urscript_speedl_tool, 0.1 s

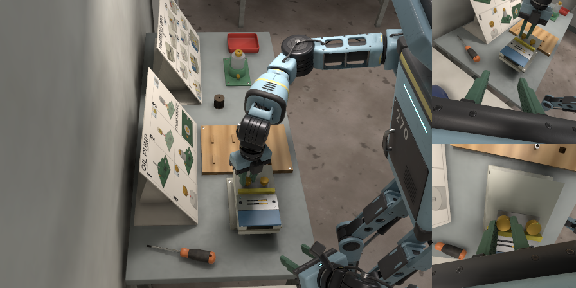R 125 1093 832, -1 100 -1, 90 1 44, 23. L 214 974 522, -41 58 71, 87 0 50, 50. Base. Camera 1193, 2 75 66, 100 -3 0

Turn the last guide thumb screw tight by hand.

speedl(in_tool([0.000, 0.000, 0.000, 0.02, 0.01, 2.17]), a=5) # right
rq_move(255) # right
speedl(in_tool([0.000, 0.000, 0.000, 0.00, 0.00, 0.00]), a=5) # left
rq_move(138) # left
set_base([0.000, 0.000, 0.00])
